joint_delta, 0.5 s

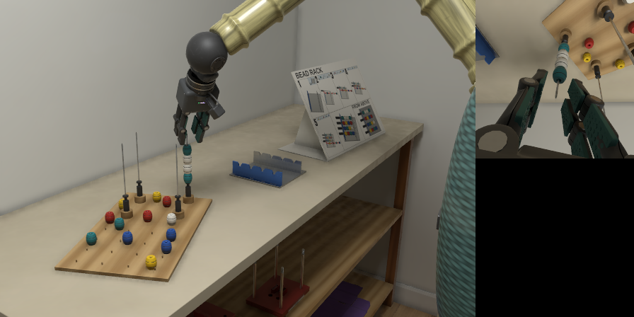R joints 141 11 38 103 -74 -58 104, 791 -61 194, 42 -28 -87, 56 83 0, 32. Torso joints 558. Base. Camera 97 914 541, 47 -82 -33, -87 -50 1

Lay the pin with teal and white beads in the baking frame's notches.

R557368436590264474783500 B500500500
